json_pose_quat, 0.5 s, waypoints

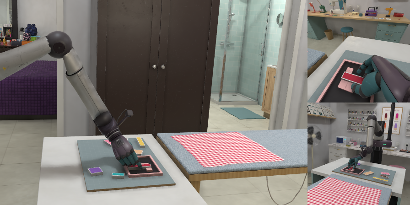R 656 -223 36, 56 -14 -81, -24 -97 -1, 19, tips 15 23 124, 16 70 126, 6 43 72, -10 39 63, -22 40 56. Base. Camera 20 -1380 604, 50 84 -23, 86 -50 6
{"arm": {"position": [0.656, -0.223, 0.036], "rotation": [0.034, 0.945, -0.119, 0.303], "gripper": 0.019, "thumb": [0.015, 0.023, 0.124], "index": [0.016, 0.070, 0.126], "middle": [0.006, 0.043, 0.072], "ring": [-0.010, 0.039, 0.063], "little": [-0.022, 0.040, 0.056]}, "base": [0.000, 0.000, 0.000]}

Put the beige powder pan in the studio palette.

{"arm": {"position": [0.656, -0.220, 0.048], "rotation": [0.035, 0.945, -0.123, 0.302], "gripper": 0.026, "thumb": [0.015, 0.014, 0.124], "index": [0.015, 0.079, 0.126], "middle": [0.006, 0.043, 0.075], "ring": [-0.009, 0.040, 0.066], "little": [-0.021, 0.039, 0.060]}}
